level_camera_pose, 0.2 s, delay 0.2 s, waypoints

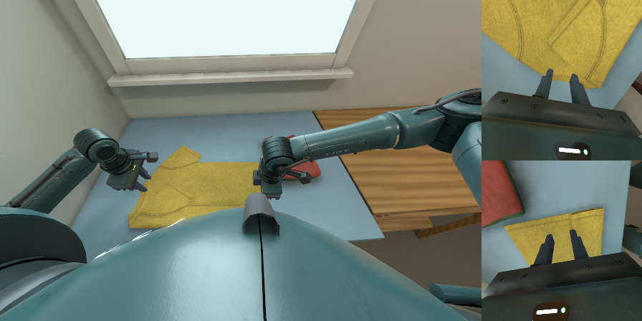R 79 470 244, 0 100 10, 1 10 -100, 32. L -320 467 271, -1 99 12, 0 12 -99, 33. Base. Head 5 52. Camera 565, 0 79 62, 100 0 0
R520618311500600510501510400032 L420617318499599512500512401033 B500500500 E500500

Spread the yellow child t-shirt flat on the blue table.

R519618319500599515501515401032 L422616328500599514500514401033 B499500500
